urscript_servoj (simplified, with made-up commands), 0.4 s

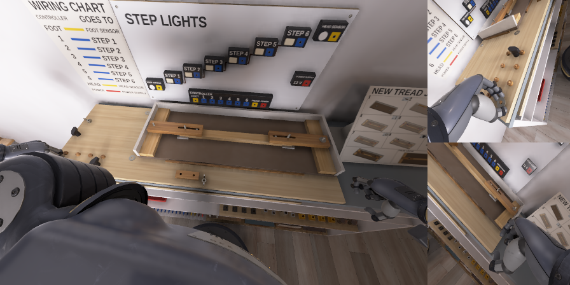R joints 62 90 -80 130 73 -40 9, 405 -302 992, 0 0 -100, 82 57 0, 22, tips 17 21 107, 17 72 108, 6 44 74, -10 40 66, -21 39 59. L joints 106 127 -121 60 131 -71 -100, 89 720 905, 0 0 -100, -94 34 0, 19, tips 15 -28 125, 24 -62 126, 6 -63 126, -10 -40 66, -22 -39 60. Torso joints 770. Base. Head 26 56. Camera 114 31 1469, 50 25 -83, 44 -90 0
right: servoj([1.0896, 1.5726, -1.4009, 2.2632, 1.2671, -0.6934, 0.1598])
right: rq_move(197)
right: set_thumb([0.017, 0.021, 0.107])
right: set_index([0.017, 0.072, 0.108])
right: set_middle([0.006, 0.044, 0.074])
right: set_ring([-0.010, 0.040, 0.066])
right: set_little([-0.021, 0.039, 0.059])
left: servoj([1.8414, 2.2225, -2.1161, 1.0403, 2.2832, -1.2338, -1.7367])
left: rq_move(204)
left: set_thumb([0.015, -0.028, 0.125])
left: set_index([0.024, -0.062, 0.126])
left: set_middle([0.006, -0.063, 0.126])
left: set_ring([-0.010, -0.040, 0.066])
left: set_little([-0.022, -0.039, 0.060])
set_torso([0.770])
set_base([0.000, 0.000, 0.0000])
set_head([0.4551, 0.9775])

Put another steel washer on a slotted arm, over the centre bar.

right: servoj([1.0898, 1.5739, -1.4008, 2.2631, 1.2693, -0.6928, 0.1575])
right: rq_move(198)
right: set_thumb([0.016, 0.021, 0.107])
right: set_little([-0.022, 0.039, 0.059])
left: servoj([1.7692, 2.2392, -2.0429, 1.1119, 2.2883, -1.2319, -1.6893])
left: rq_move(250)
left: set_thumb([0.016, -0.043, 0.121])
left: set_index([0.023, -0.056, 0.124])
left: set_middle([0.006, -0.056, 0.123])
left: set_ring([-0.010, -0.040, 0.061])
left: set_little([-0.020, -0.040, 0.055])
set_base([0.000, 0.000, 0.0003])
set_head([0.4524, 0.9781])
